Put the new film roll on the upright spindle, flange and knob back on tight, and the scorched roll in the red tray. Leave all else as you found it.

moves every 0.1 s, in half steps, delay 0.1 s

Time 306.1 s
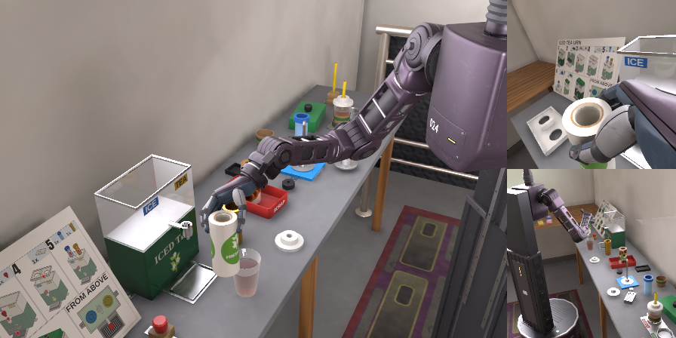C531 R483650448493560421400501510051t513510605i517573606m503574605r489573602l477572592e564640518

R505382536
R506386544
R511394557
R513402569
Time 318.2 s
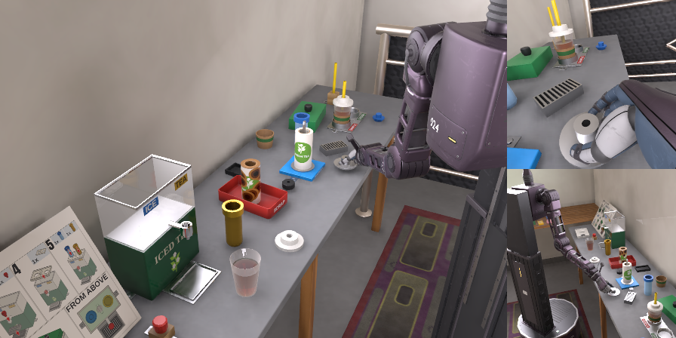C531 R577704605444567549566500575027t513511605i513566606m505536562r491534555l482533550e593649505

Rt500505500i500495500m500500501
Rt500504500
R500502500t500505500i500495500
Rt500504500i500495500r500500499l500501500
Rt500504500i500495500
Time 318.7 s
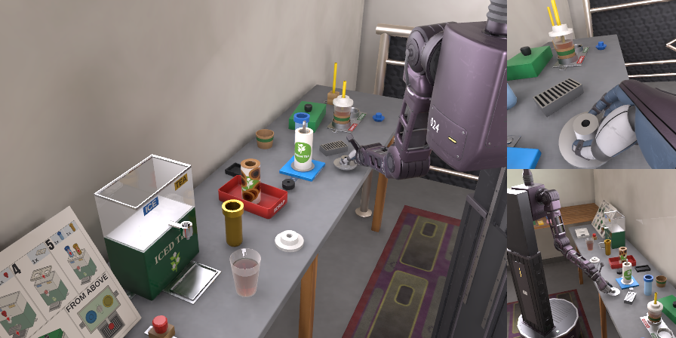C531 R577704605444567549566500575019t513517604i513561606m505536563r492533556l482532550e592649505

Rt500504500
Rt500503499i500496499
Rt500507499i501492498m500500498r500501499l501500499
Rt501511497i502487496m500500497r500500497l501500498
Rt501512497
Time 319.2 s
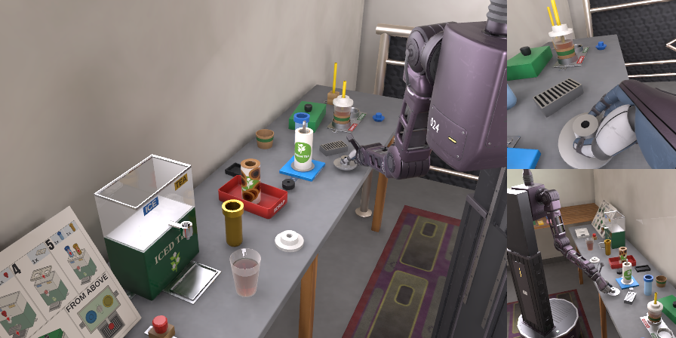C531 R577704605444567549566500575016t513519604i513558605m505536561r492534555l482533550e593649505

Rt501513497i501488497m500500497r500500498l500500498
Rm500500497r500500498l500500498
Rr500500498
Rm500500497r500500498l501500498
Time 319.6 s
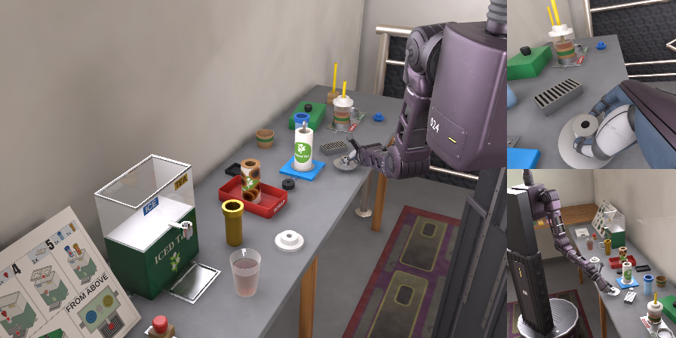C531 R577704605444567549566500575015t513519604i513558605m505537557r492534551l482533547e593649505

hold
Rm500500497r500500498l500500498
R498490498
R498468498
R498438498500496500500m500501499r500501499l500501499
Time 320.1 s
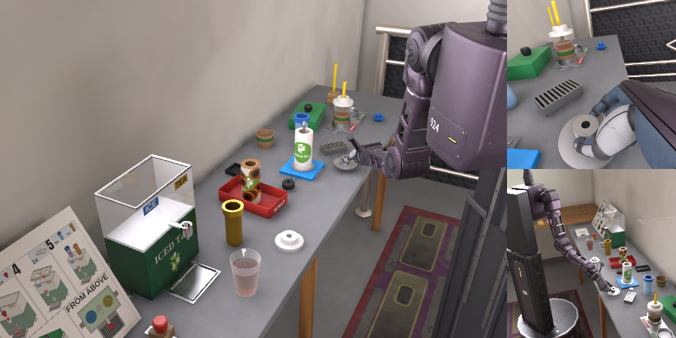C531 R577703605444567549566500575015t513519604i512558605m505537554r492533549l482533545e593649504

R496408499502490500500
R492392500502484500500
R485386499500482500500e563492500
R481390498500482500500r500501499l500501499e560488513
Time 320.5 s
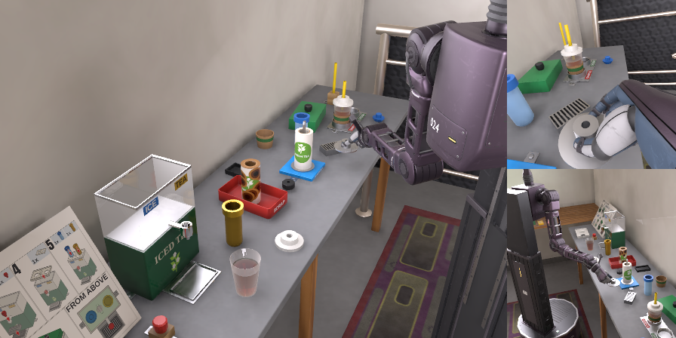C531 R576685605441567545560500580016t513519604i512558605m505537553r492534548l482534544e599650500

R473388497500480500500
R457396498500478502500
R438406498500476502500
R418426496500478500500r499501499
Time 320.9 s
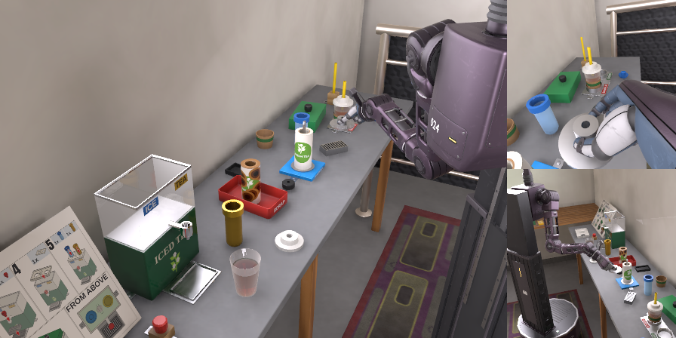C531 R570664604435567536549500587016t513519604i512558605m505537553r492535547l482535543e608647503

R403442494500478500500
R395462492502480500500
R395478492502480500500
R411496493500484500500
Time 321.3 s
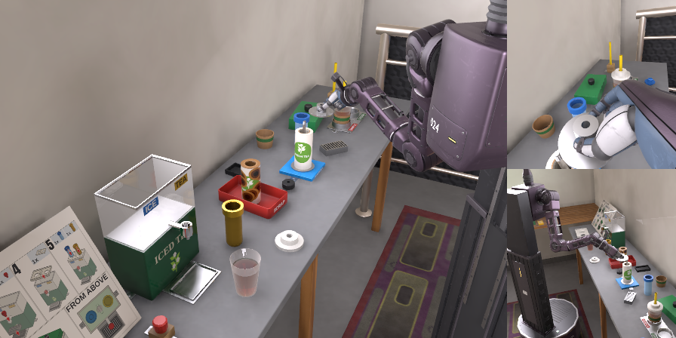C531 R551654603431567527537500593016t513519604i512558605m505537553r491536547l482535543e604646511

R440514495500488500500
R469520498
R489514498
hold
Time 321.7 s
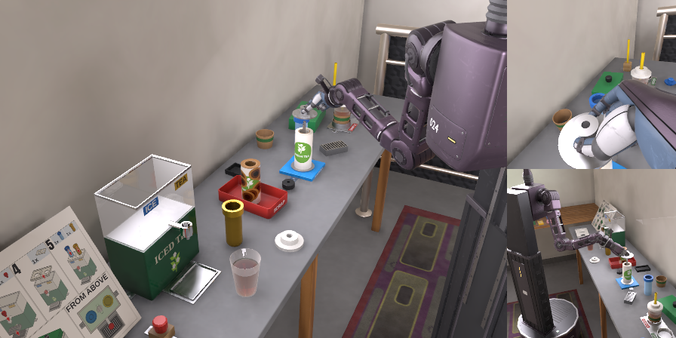C531 R540656603430567522530500595016t513519604i512558605m505537553r491536547l482535543e598646513

hold
hold
R500510500
R500520500
R500526500
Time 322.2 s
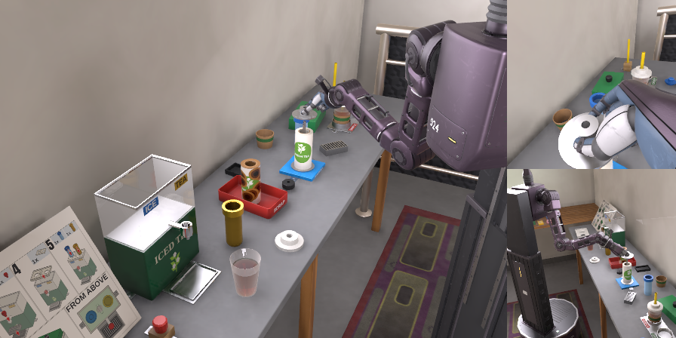C531 R540656603430567522530500595016t513519604i512558605m505537553r491536547l482535543e598646513

R500526498
R500530498
R500536498
R500542498
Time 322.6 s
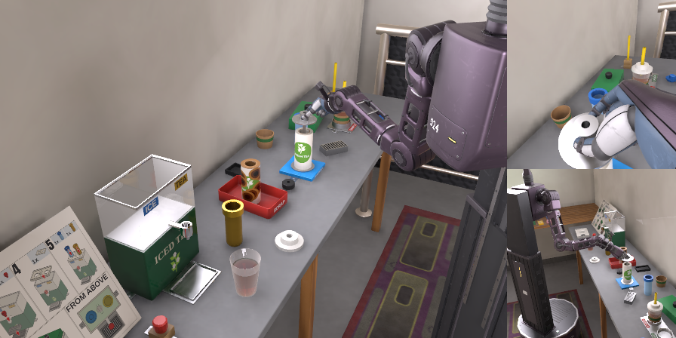C531 R540661603429567522530500595016t513519604i512558605m505537553r491536547l482535543e597647512

R500542498
R500534498
R500526498t500509498i501491498
R500516498t500503500i501497500
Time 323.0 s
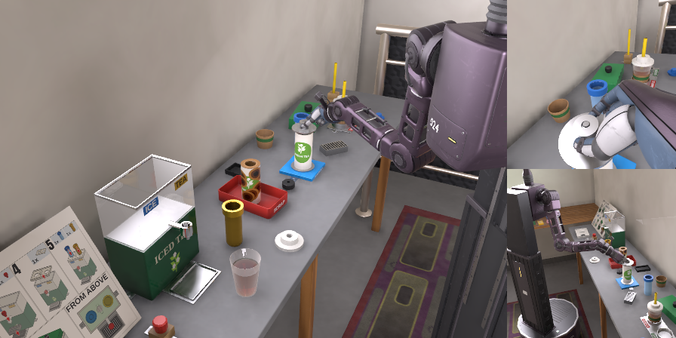C531 R540669603429567522530500595016t513519604i512558605m505537553r491536547l482535543e597647511

Rt500499500i500501500
Rt500497500i500503500
Rt500495500i500505500
Rt500493500i500508500m500499504r500499503l501498502
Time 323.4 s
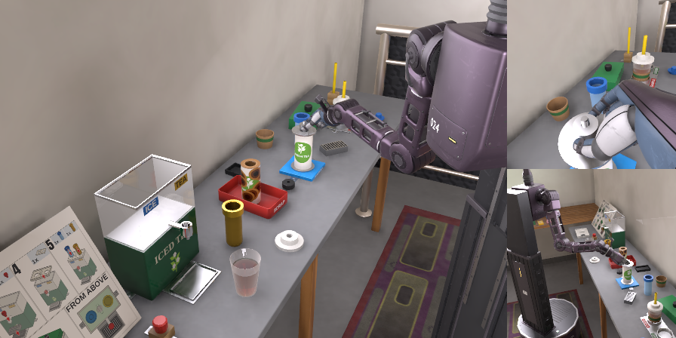C531 R541671603429567522530500595019t513517604i512560605m505537553r491536547l482535543e597647511

Rt500496500i500506500m500500505l500499502
Ri500503500m500500505r500499506l500499505
Rm500500505l500499503
Rm500499504l500500502
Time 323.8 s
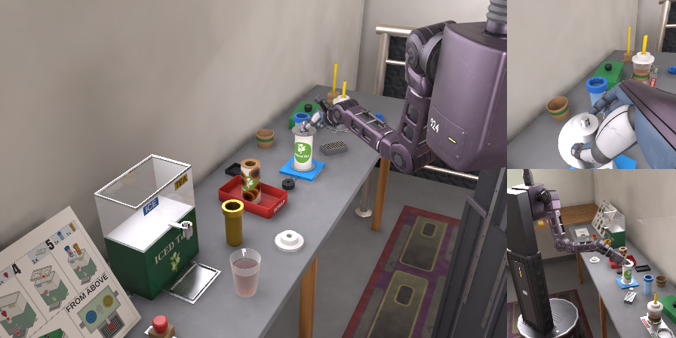C531 R540671603430567522530500595027t512512604i512567605m505537558r491535550l481534546e597647511

Rr500500502l501500501
Rl501500501
Rm500500501l500500501
Rr500500501l500500501
R502490498l500500501
R509468496e522494508
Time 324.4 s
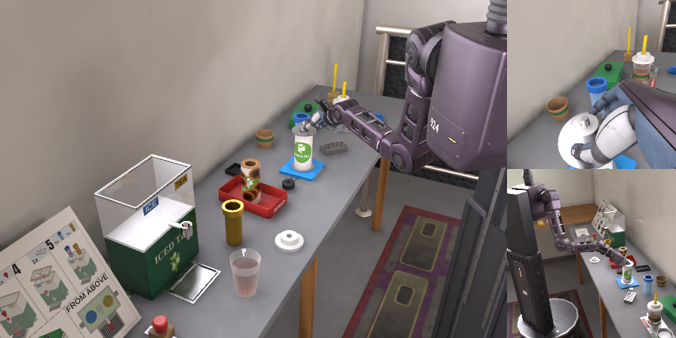C531 R540671603429567522530500595027t512512604i512567605m505536562r491534554l482533549e597647511

R512452488502494498500t500495500i500505500r500499501e532492510
R506448478502486491500
R492460467505478485500
R480474459507470482500
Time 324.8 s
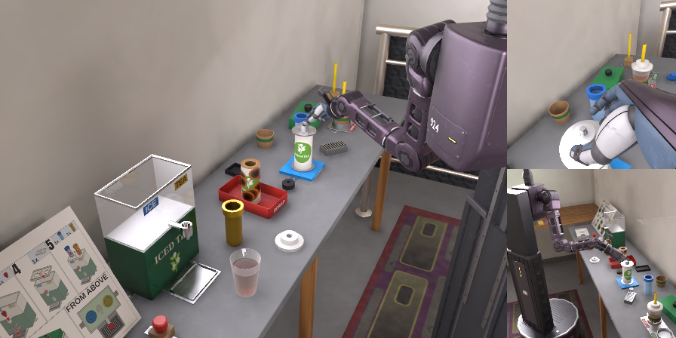C531 R542663601430569520526498596032t512509604i512570605m505536562r491534556l482533549e602646512

R468486451508466480500
R465494448508466478500
R464500450510466478500
R472504459508466478500
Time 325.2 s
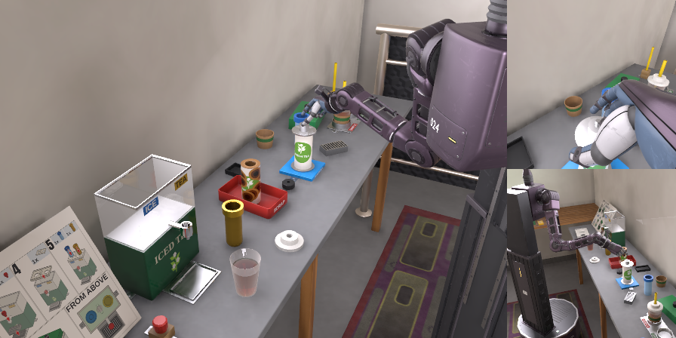C531 R537659592437577510505491599034t512507604i512572605m505536562r491533556l482533549e607644514

R476508468508466478500
R481512475508466478500
R481520477508466478500
R481524477508466478500
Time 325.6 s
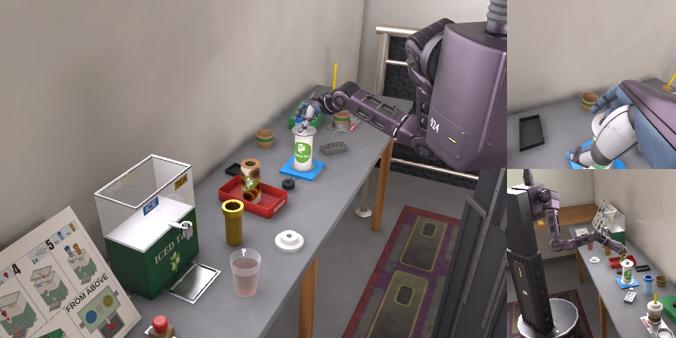C531 R533661585448585502481486597034t512507604i512572605m505536562r491533556l482533549e612641518

R481528477508466478500
R481532477510466478500
R484538479510466478500
R482544481508466478500
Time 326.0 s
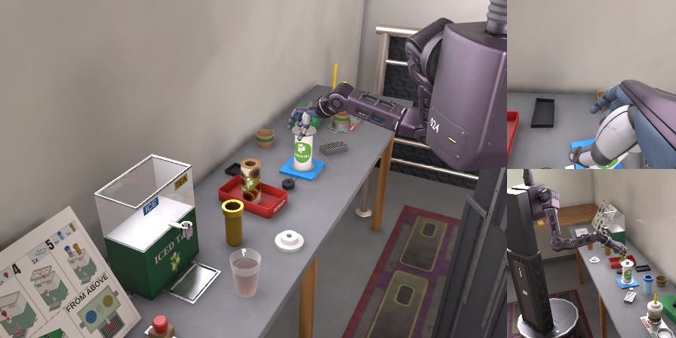C531 R530666581462592497457486589034t512507604i512572605m505536562r491533556l482533549e614636525

R484548483508466478500
R484552483508466478500
R486558482508468478500
R489564484508468478500
